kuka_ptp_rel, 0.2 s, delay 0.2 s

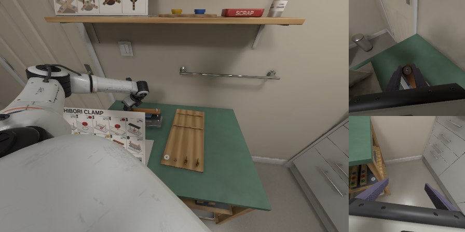R joints -30 18 20 121 -140 52 -21, 395 -357 789, 70 12 -71, 17 -99 0, 128. L joints 92 79 -115 90 -130 85 119, 375 683 912, -10 67 -73, 99 14 0, 35. Torso joints 401. Base. Head 42 42. Camera 132 56 1377, 55 50 -67, 67 -74 0

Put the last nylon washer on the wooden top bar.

R: PTP_REL {A1 0.00, A2 0.02, A3 0.01, A4 -0.06, A5 0.07, A6 -0.03, A7 -0.04}
L: PTP_REL {A1 0.83, A2 -0.25, A3 0.74, A4 0.56, A5 0.26, A6 1.69, A7 -0.44}
L: GRIP(41.5)
